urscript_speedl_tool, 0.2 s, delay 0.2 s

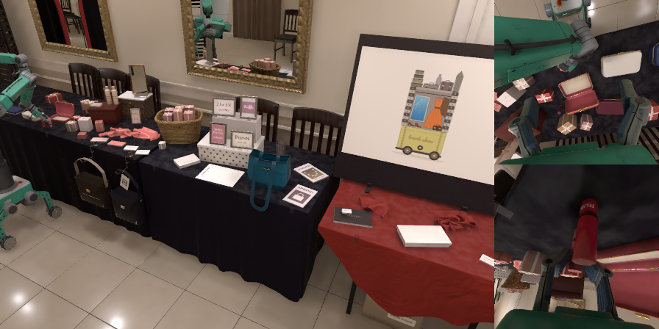R -1712 1290 2856, 62 77 16, -25 0 97, 22. L -1791 985 2871, 0 100 0, -89 0 46, 116. Base. Camera 1345, 0 52 85, 100 1 0

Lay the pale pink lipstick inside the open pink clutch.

speedl(in_tool([-0.072, 0.002, -0.093, -0.01, 0.25, 0.12]), a=5) # right
rq_move(234) # right
speedl(in_tool([-0.005, 0.007, 0.003, 0.01, 0.01, -0.04]), a=5) # left
rq_move(0) # left
set_base([0.000, 0.000, 0.00])
